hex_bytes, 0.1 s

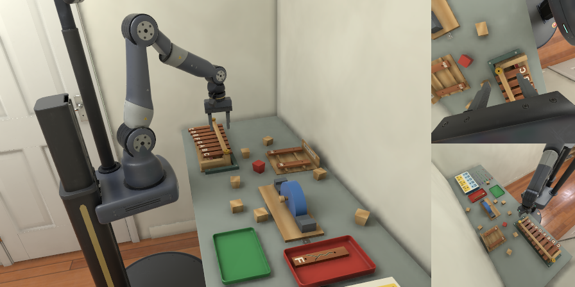R -29 528 1192, 0 100 0, -100 0 -7, 59. Base. Camera 737, -4 45 89, 100 9 0

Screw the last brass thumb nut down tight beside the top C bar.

8538867EA80080080075A800800800
